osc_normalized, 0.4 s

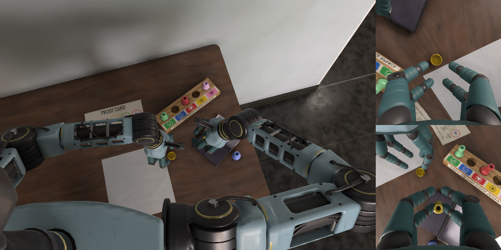R 367 -218 78, 14 53 -84, 97 -25 0, 9, tips 19 -12 131, 19 12 131, -19 13 129, -19 -13 129. L 333 -96 45, -2 -8 -100, -97 26 0, 36, tips 18 26 130, 19 -26 131, -19 -17 129, -19 16 129. Base. Camera 62 -232 998, 36 5 -93, -3 -100 -7

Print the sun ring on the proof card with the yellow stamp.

[0.291, 0.578, 0.028, 0.000, 0.000, 0.000, 0.85, 0.000, 0.000, 0.000, 0.000, 0.000, 0.000, 0.000, 0.000, 0.000, 0.000, 0.000, 0.000, -0.245, 0.358, 0.108, -0.655, 0.172, 0.003, 0.37, 0.000, -0.014, 0.006, 0.000, 0.009, -0.001, 0.000, -0.016, 0.000, 0.000, 0.018, 0.003, 0.000, 0.000, 0.000]
